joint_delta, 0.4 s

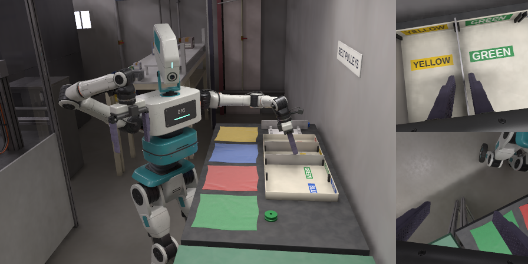R joints 8 124 20 102 -49 106 -158, 314 -400 317, 0 0 -100, 0 100 0, 128. L joints 77 57 -66 94 -114 97 69, 549 387 85, 25 18 -95, 60 -80 1, 28. Torso joints 375. Base. Camera 1429 -1098 844, -68 64 -36, 70 72 -5

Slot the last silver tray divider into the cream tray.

L497590523552534505466500 B500500500
